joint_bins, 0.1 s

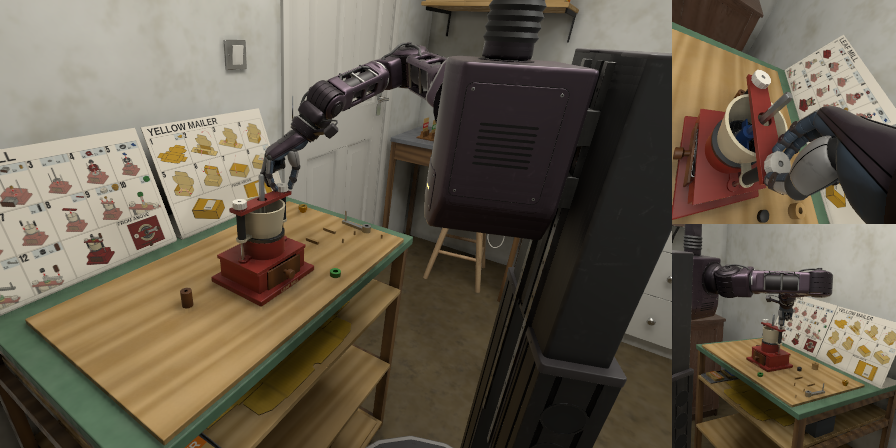R joints 110 71 -122 132 62 -47 43, 424 -189 217, -1 0 -100, 88 47 -1, 19, tips 13 23 104, 20 54 105, 5 55 106, -8 34 48, -18 34 44. Torso joints 720. Base. Camera 150 594 523, 17 -89 -43, -98 -21 5

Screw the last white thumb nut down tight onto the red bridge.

121 117 135 134 116 94 181 13 128 128 128 128 128 128 128 128 128 128 128 128 128 128 128 128 128 128 128
